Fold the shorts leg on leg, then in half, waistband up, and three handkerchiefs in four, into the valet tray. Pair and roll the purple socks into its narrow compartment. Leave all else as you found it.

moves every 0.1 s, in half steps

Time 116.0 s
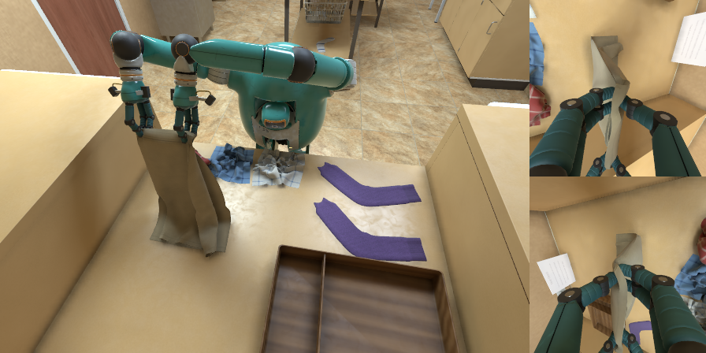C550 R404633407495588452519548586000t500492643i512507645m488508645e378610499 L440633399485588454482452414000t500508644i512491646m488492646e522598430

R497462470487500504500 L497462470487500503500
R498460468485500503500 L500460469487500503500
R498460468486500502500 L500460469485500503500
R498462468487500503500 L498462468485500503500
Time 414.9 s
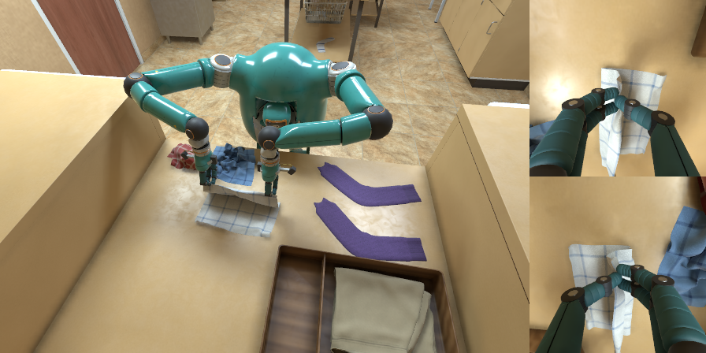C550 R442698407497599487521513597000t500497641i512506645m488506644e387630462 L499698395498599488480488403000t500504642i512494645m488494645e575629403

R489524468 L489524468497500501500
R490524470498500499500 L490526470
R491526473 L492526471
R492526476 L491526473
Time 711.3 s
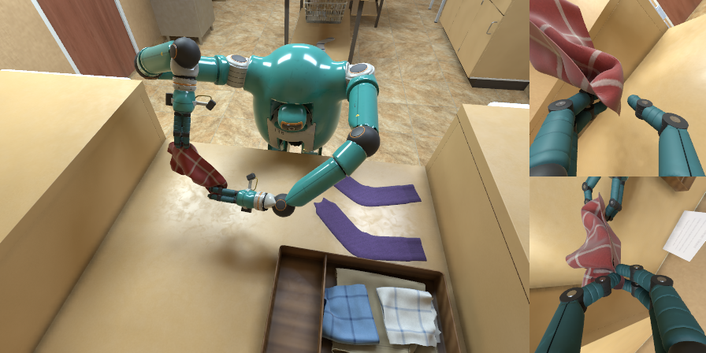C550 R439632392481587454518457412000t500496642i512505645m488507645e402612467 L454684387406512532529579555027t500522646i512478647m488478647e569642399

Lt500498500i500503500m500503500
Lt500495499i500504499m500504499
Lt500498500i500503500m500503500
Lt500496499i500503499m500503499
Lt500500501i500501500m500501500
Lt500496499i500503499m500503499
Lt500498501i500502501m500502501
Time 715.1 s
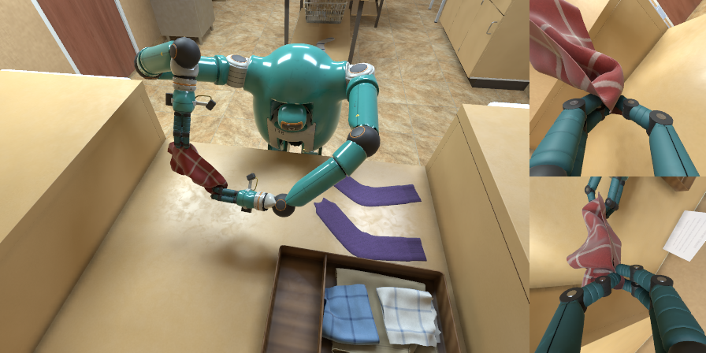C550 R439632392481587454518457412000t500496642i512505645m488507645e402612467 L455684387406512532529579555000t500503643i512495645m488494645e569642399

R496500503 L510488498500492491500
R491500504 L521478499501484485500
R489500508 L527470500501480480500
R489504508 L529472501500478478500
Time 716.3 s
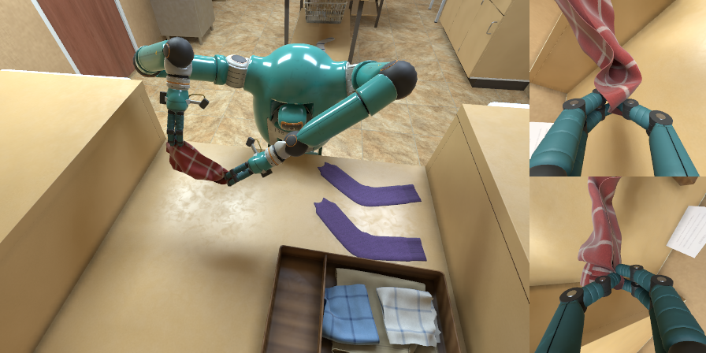C550 R433634396481587454515456412000t500496642i512505645m488507645e398614474 L470666387417554488532564570000t500503643i512495645m488494645e581597411

R492504507496512489500 L521462508500474473500
R494504508496510489500 L519460507500474473500
R494504508497510492500 L515466505500476478500
R495504506499508493500 L512468504500480482500
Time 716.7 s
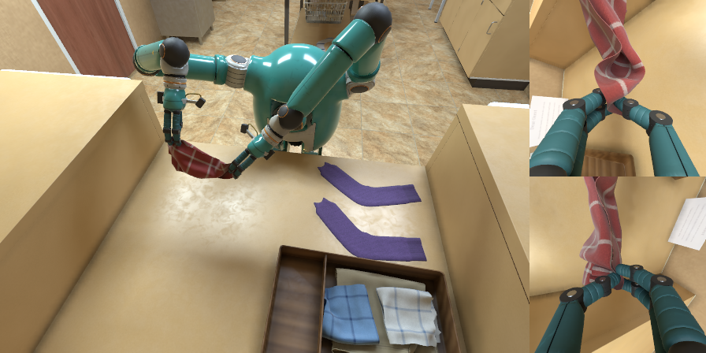C550 R431634398484587453505453412000t500496642i512505645m488507645e397614477 L475658387432568474529559576000t500502643i512495645m488494645e564573436

R497504505499506493500 L511476501501484485500e440468586
R496502504497508492500 L508484497499488488500e476486544
R495504506497510492500
R497506505498508495500 L500500500
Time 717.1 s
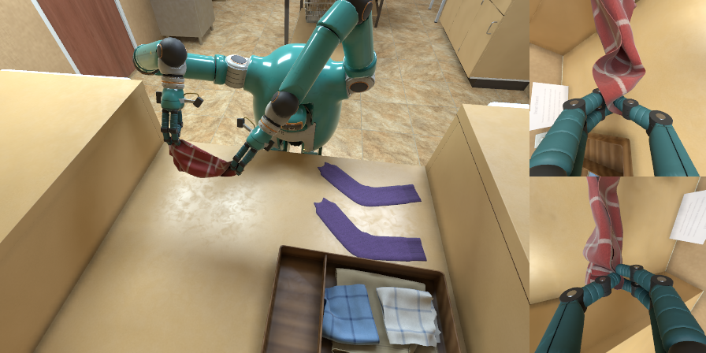C550 R431635399486587453497452412000t500496642i512505645m488507645e396615479 L477655387440573468527556578000t500502643i512495645m488494645e557569448

hold
hold
hold
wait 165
R496498498 L498498499
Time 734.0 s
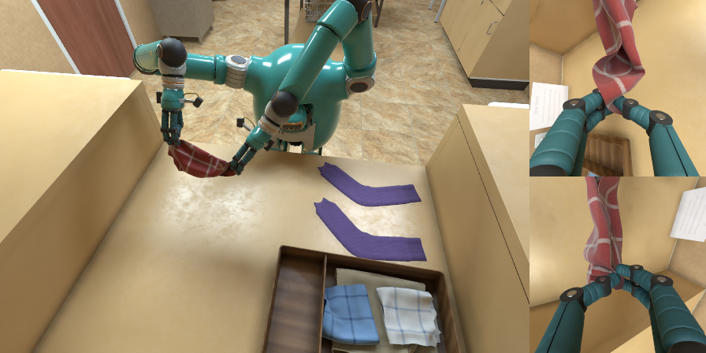C550 R430636399486587452495451413000t500496642i512505645m488507645e396615480 L477655387440573468527556578000t500502643i512495645m488494645e557569448

R475496492499500497500 L480490495493498505500
R454492485499502497500 L462482487485496512500
R447492484499502497500 L456480485482494513500
R455492482499502497500 L461478485483490512500
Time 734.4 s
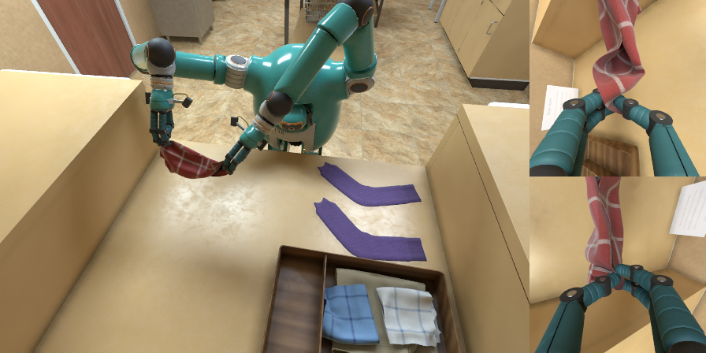C550 R423634397487587452494451413000t500496642i512505645m488507645e395616482 L470652385436566460521564573000t500502643i512495645m488494645e557570444

R462494483 L467478485487490509500
R467494485498502499500 L471478487487488507500
R473496486498504499500 L478480486488488505500
R478496486 L485482490489486504500e484502510
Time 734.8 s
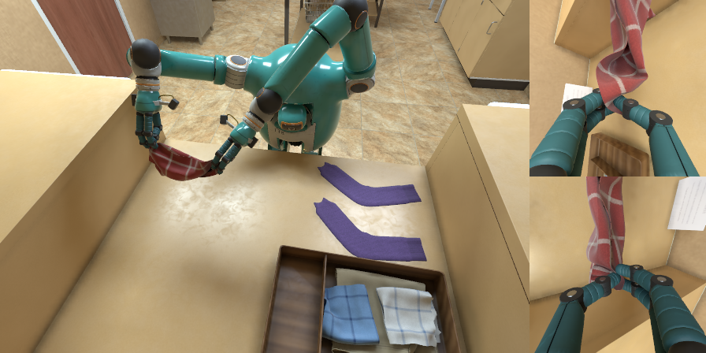C550 R415633393487587452492451413000t500496642i512505645m488507645e395616482 L464647382437559449512572568000t500502643i512495645m488494645e554572445

R485498486499502497500 L492484489490484502500e478498522
R493500487499502497500 L496488491494484499500e470498532
R497504492 L499486493495484497500e477498527
R501508494498502499500 L504492496496484494500e488500514
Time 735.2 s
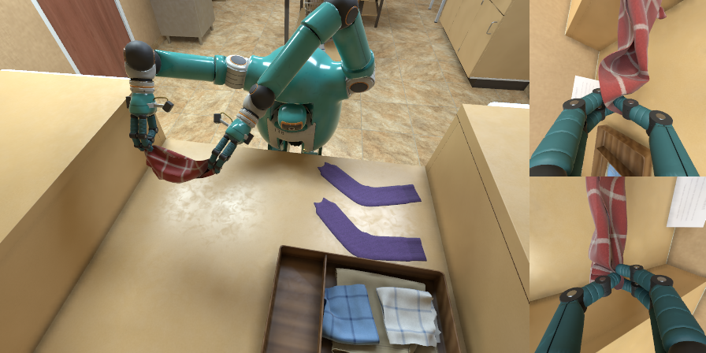C550 R413633391488587452490451414000t500496642i512505645m488507645e395617480 L463644379444556439504576565000t500502643i512495645m488494645e549571450

R506508496499504497500 L510492498500484491500e495498509
R510512498 L516498499503484490500e504500496
R514514503499502497500 L519498503504486488500e516500481
R518516505499502497500 L522502505505486485500e522504471
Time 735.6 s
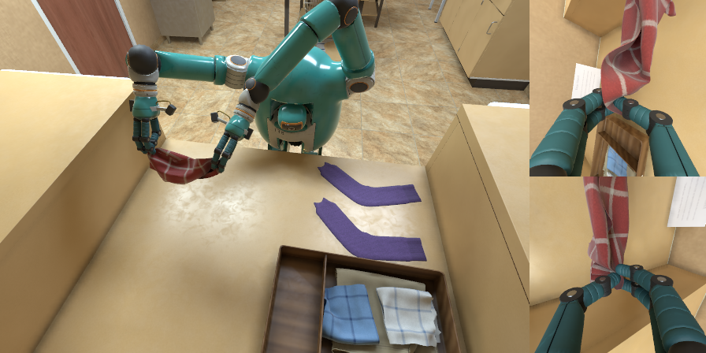C550 R415636391488587452487450414000t500496642i512505645m488507645e395617480 L466643379455560434503575566000t500502643i512495645m488494645e550571449

R520516510499502497500 L525500508508486484500e525504468
R523520512 L528506512511488483500e525508463
R525518517499502497500 L530502515512490481500e526508466
R528520521 L533504519513492480500e524510465
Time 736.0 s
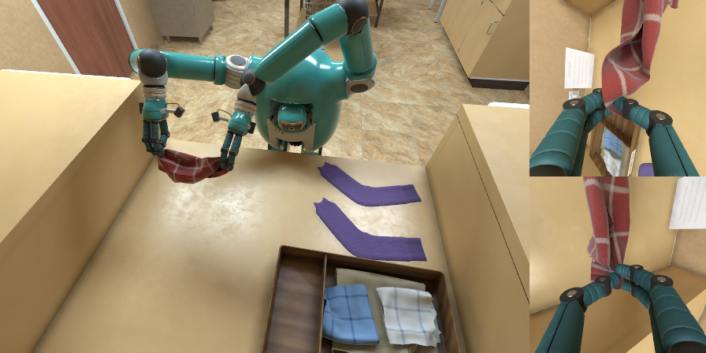C550 R419639392489587451486450415000t500496642i512505645m488507645e394618482 L471644381467568434505571571000t500502642i512495645m488494645e555573442

R530518524501502498500 L536502523515494479500e522512466
R533518528501502498500 L537502525518494478500e523512469
R534520531500502496500 L539504529519496476500e519516467
R531512531499502497500 L536498530518500478500e519514471
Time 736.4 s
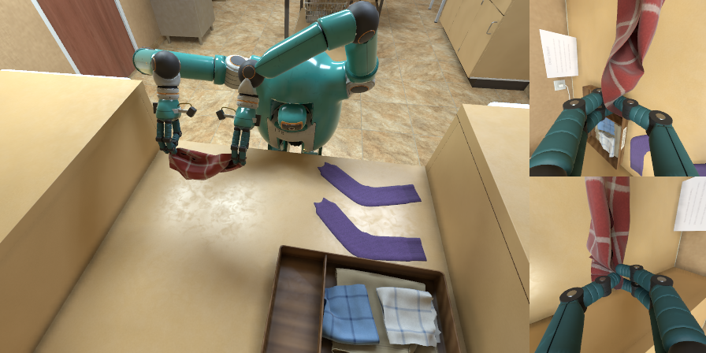C550 R426643398490587451483450415000t500496642i512505645m488507645e393618485 L479645387482579442513560579000t500502642i512495645m488494645e560575435

R520508522501502498500 L524500519512500486500t500484491
L508502506505500494500
hold
hold
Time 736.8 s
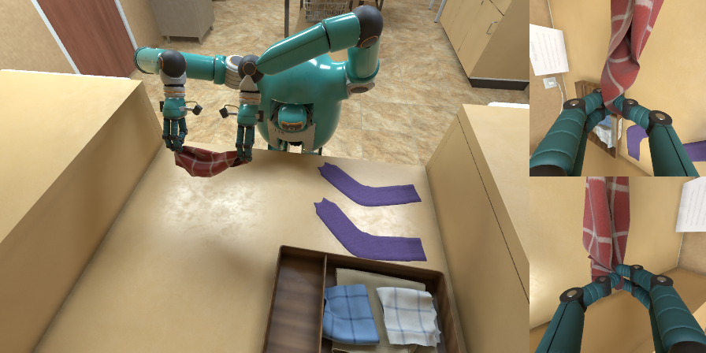C550 R430645402490587451482450415000t500496642i512505645m488507645e393618486 L484645390489585448518553583000t500502643i512495645m488494645e562576433

Lm500515493
hold
hold
hold
hold
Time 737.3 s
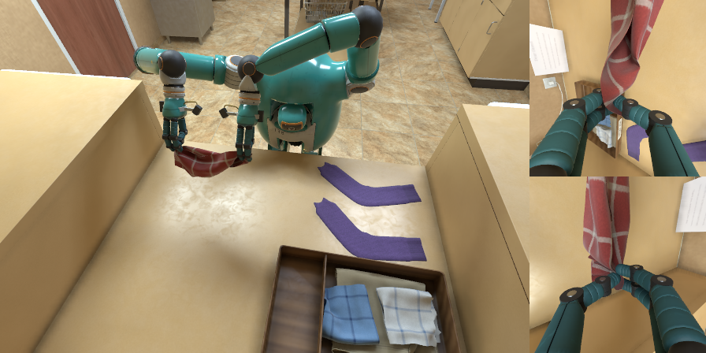C550 R430645402490587451482451415000t500496642i512505645m488507645e393618486 L484645390489585448518553583000t500502643i512495645m488494645e562576433

hold
hold
hold
hold
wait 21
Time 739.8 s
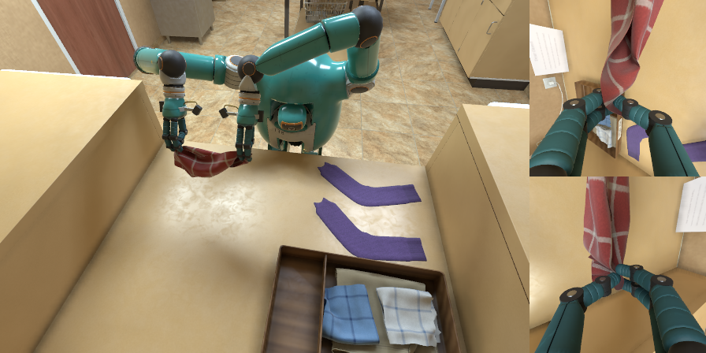C550 R430645402490587451482451415000t500496642i512505645m488507645e393618486 L483645390489585448518553583000t500502643i512495645m488494645e562576433

hold
hold
hold
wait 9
R497500501 L503500499
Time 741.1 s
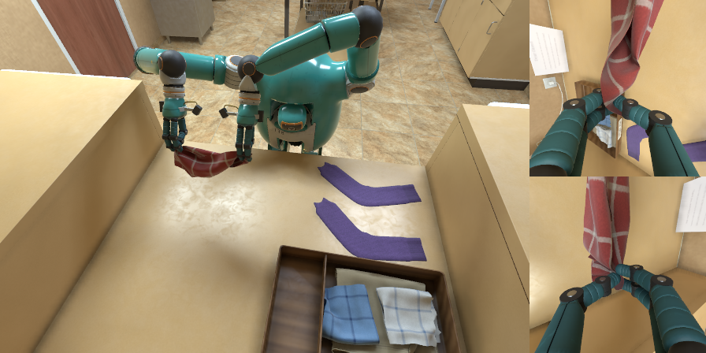C550 R430645402490587451482450415000t500496642i512505645m488507645e393618486 L484645390489585448518553583000t500502643i512495645m488494645e562576433

R495500502 L507500499e511506488
R493500501 L507500499e514510482
R493500501 L508500497e512508486
R490500502 L508500497e509504491
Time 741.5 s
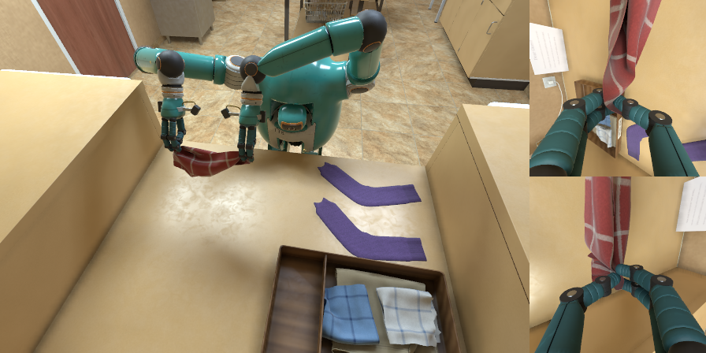C550 R428645402490587451482451415000t500496642i512505645m488507645e393618487 L485645390489585448518553583000t500502643i512495645m488494645e564578430

R490500502 L509498500
R492500503 L507500499
R495502502 L507502499
R496500500 L505500498
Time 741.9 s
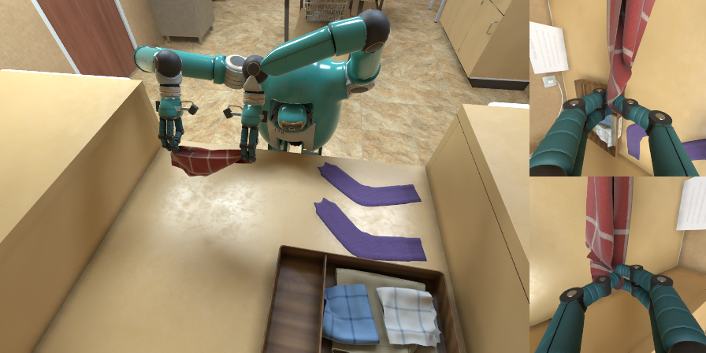C550 R427645402490587451482451415000t500496642i512505645m488507645e392618489 L486645390489585448518553583000t500502643i512495645m488494645e565578430

hold
hold
L500500500
hold
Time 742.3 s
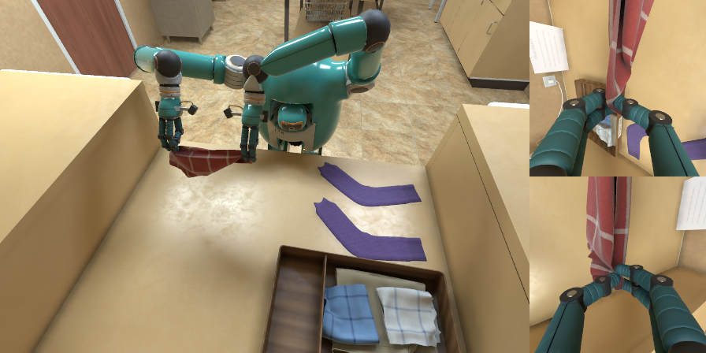C550 R426645402490587451482451415000t500496642i512505645m488507645e392618489 L487645389489585448518553583000t500502643i512495645m488494645e566578430

hold
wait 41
R497500501 L503500499
hold
R496500500 L505500498
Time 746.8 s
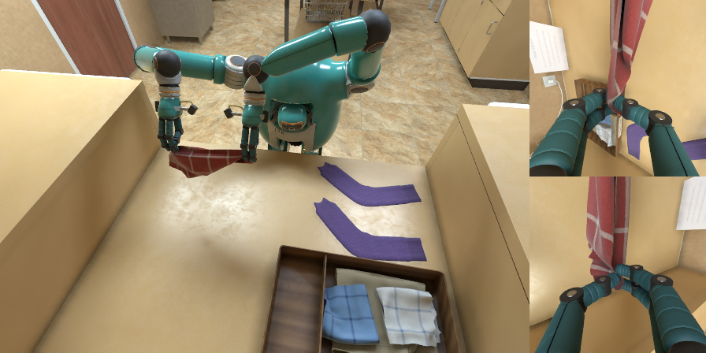C550 R426645402490587451482451415000t500496642i512505645m488507645e392618489 L487645389489585448518553583000t500502643i512495645m488494645e566578430

R495500502 L505500498
R495500502 L505500498
R495500502 L504500500
R495500502 L505500498
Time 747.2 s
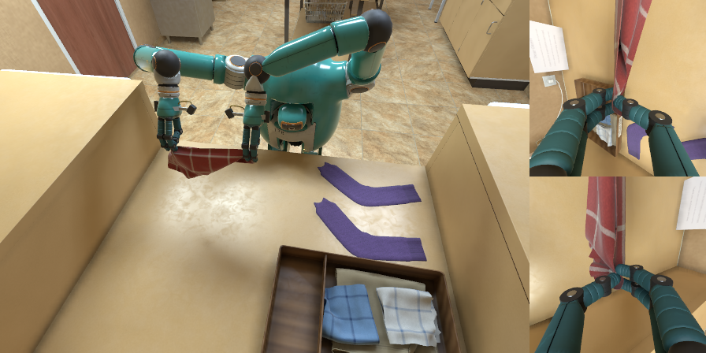C550 R425645402490587451482451415000t500496642i512505645m488507645e392618490 L488645389489585448518553583000t500502643i512495645m488494645e567577430

L505500498
R500500500 L500500500
hold
hold
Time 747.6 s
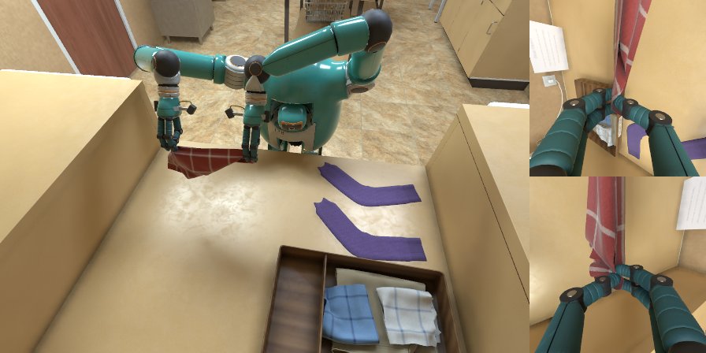C550 R425645402490587451482451415000t500496642i512505645m488507645e392618490 L488645389489585448518553583000t500502643i512495645m488494645e567577430

hold
hold
hold
hold
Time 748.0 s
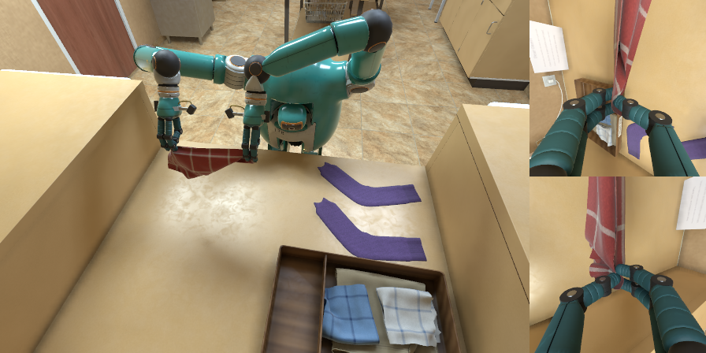C550 R425645402490587451482451415000t500496642i512505645m488507645e392618490 L488645389489585448518553583000t500502643i512495645m488494645e567577430

hold
hold
hold
hold
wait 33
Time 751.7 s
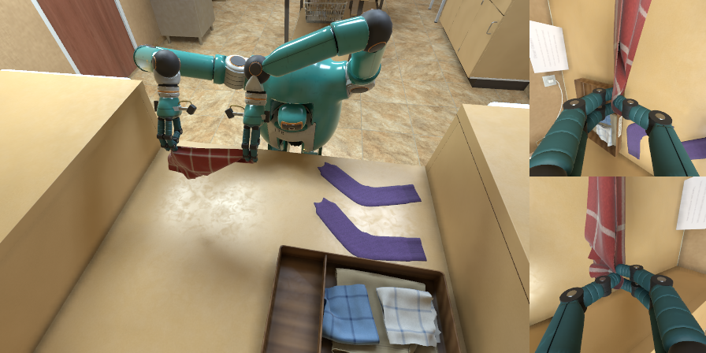C550 R425645402490587451482451415000t500496642i512505645m488507645e392618490 L488645389489585448518553583000t500502643i512495645m488494645e567577430

hold
hold
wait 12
R503508499497500496500 L500490500
R507518499496498491500 L497478501499498497500
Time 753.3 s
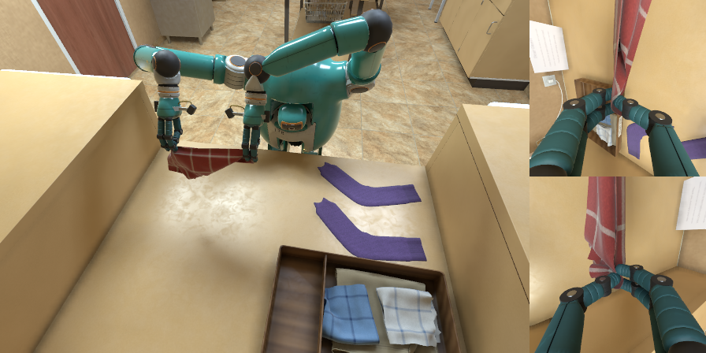C550 R426645402491587451482450415000t500496642i512505645m488507645e392618490 L488644389489585448518553583000t500502643i512495645m488494645e567577430

R509522500495498488500 L495472502498498495500
R512524499496496487500 L493472501498498495500
R513524497496496487500 L495472502498498495500
R515524497496496487500 L495474502498498495500
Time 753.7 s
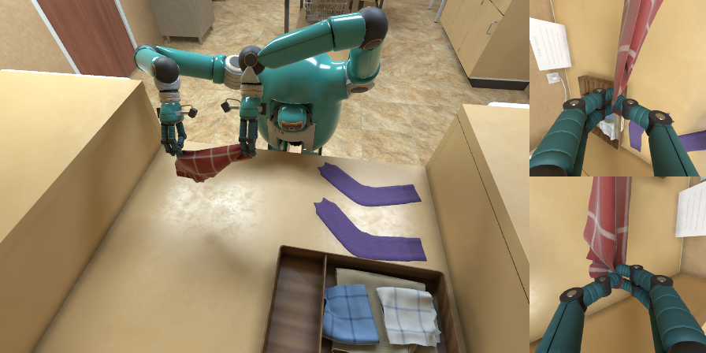C550 R428650402500585448479449417000t500496642i512505645m488507645e391619494 L487638389493585447519553583000t500502643i512495645m488494645e564577432

R515524497496496487500 L495476502498498495500
R517524497496496487500 L495476502498498495500
R518524496496496487500 L495478502497498496500e489504499
R520526497496496487500 L495480502497498496500e492508494
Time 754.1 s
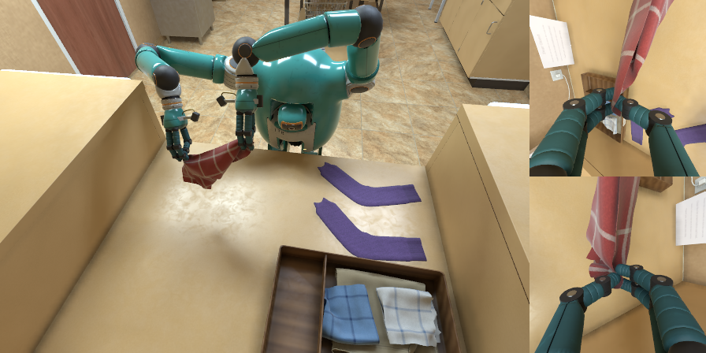C550 R432655401509583445477448418000t500496642i512505645m488507645e391620497 L486633390497584446520554582000t500502643i512495645m488494645e561576433

R522528496496494489500 L496484500497498496500
R522528496496494489500 L493484501497500496500
R525526495496494487500 L495484502497500496500
R525524495496496487500 L495484502
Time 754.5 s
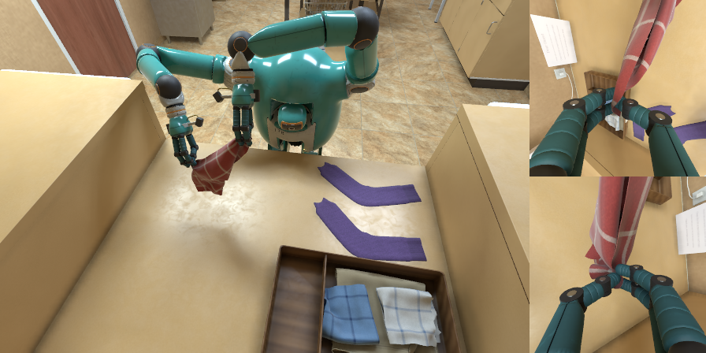C550 R437661400520580443475448418000t500496642i512505645m488507645e390621498 L485629390499583444521555581000t500502643i512495645m488494645e559577433

R525522495496496487500 L495482502499498497500
R525520495496494487500 L496482500497498496500
R523516494497494487500 L497480501497498496500
R521510495496496489500i500487494 L499480502497500496500
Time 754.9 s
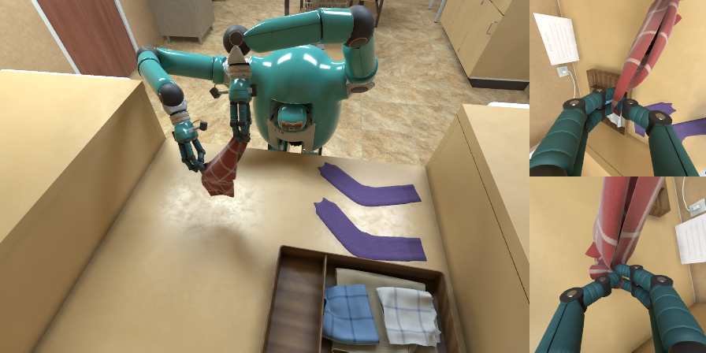C550 R443665399529576442473449418000t500496642i512505645m488507645e390623498 L484625390502582443521555581000t500502643i512495645m488494645e557577435

R513504496496498494500t500509496i500492496m500491496 L500486500499500497500
Rt500498501i500501500m500500499
Rt500490503i500508502m500506501 L500500500
Rt500489504i500509502m500507502
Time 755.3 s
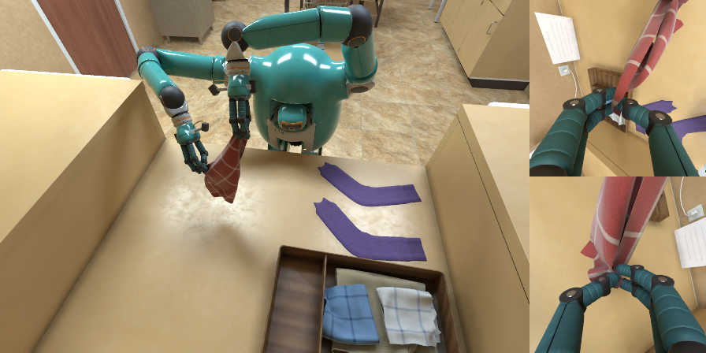C550 R445666398532575441473448419000t500493643i512507645m488508645e390623498 L484624390503582443522555581000t500502643i512495645m488494645e556576436

Rt500490503i500508502m500506502
Rt500494501i500506501m500505501
Ri500504500m500504500
hold
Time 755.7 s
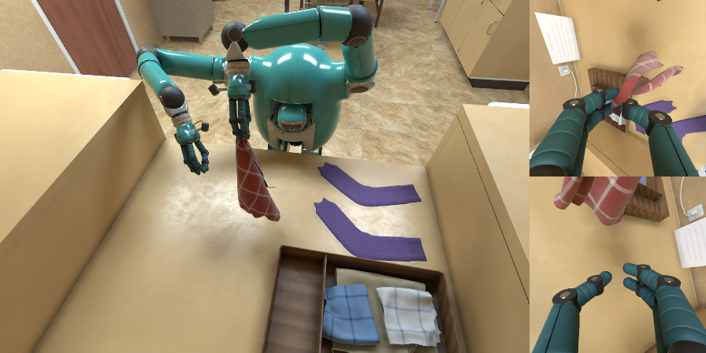C550 R445666398532575441473448419016t500483645i512516647m488516647e390623498 L484624390503582443522555580000t500502643i512495645m488494645e556576436

hold
R502500501t500497500i500503500m500503500 L500498500
R510500498501498498500i500502500m500502500 L500486500
R518500496i500502500m500502500 L500474500
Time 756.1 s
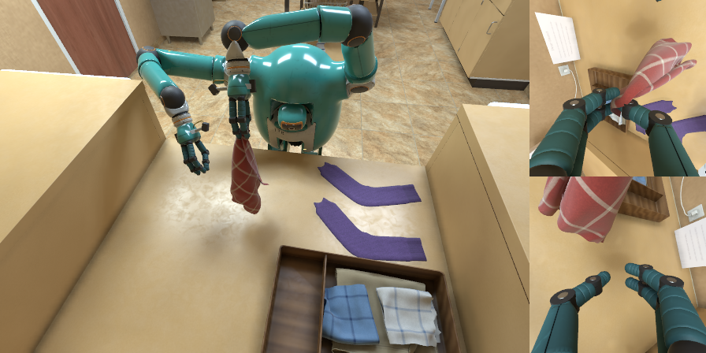C550 R445666398532575442473449419021t500480645i512518647m488518647e390624497 L484623390503582443521555580000t500502643i512495645m488494645e556576436

R513502496499498497500 L500476500
R504502500498498495500t500498500i500503500m500503500 L500484500
R496502504499496493500t500498500 L500490500
R490500506496496494500t500496500i500504500m500504500 L500492500
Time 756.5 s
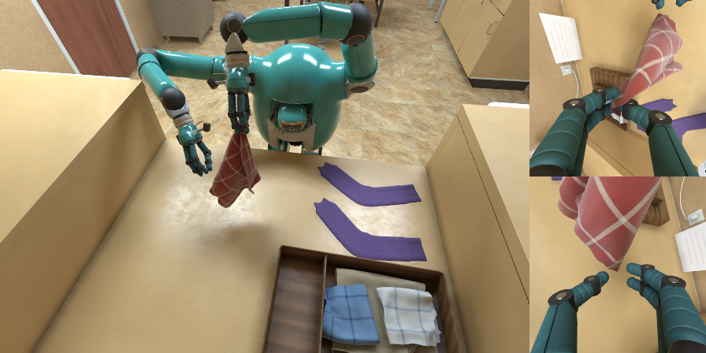C550 R447666398536573442473449419025t500478645i512521647m488521647e390624497 L484619390503582443522555581000t500502643i512495645m488494645e556576437

R485502508496496494500t500497500 L500494500
R479502510499496493500t500496500i500503500m500503500 L500494500
R474502511499496493500
R469502513498496495500t500497500i500503500m500503500 L500498500
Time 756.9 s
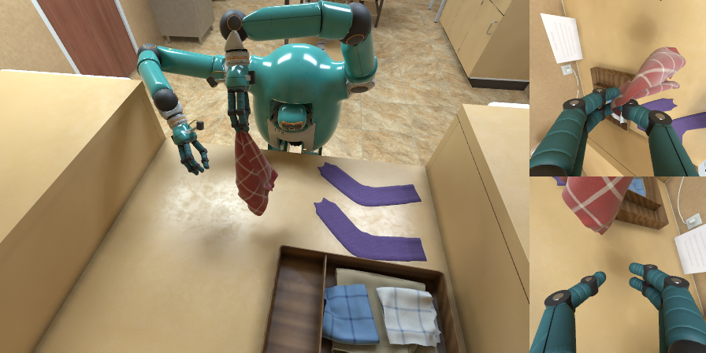C550 R444666400541571442473449418032t500475645i512524647m488524647e390622503 L484617390503582443521555580000t500502643i512495645m488494645e556576437

R463502515498496495500 L500498500
R461502516498496495500t500497500i500503500m500503500
R458504517498496495500t500498500
R458504517498496495500
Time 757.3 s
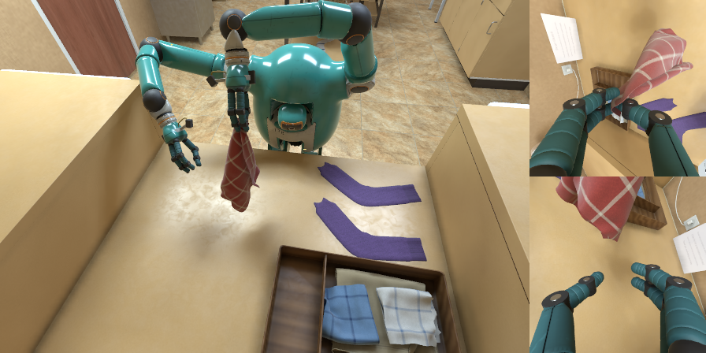C550 R435667404546568442473449418039t500471646i512527647m488527647e391620510 L484617390503582443521555580000t500502643i512495645m488494645e556576437

R472502511i500501500
hold
L500500500
hold
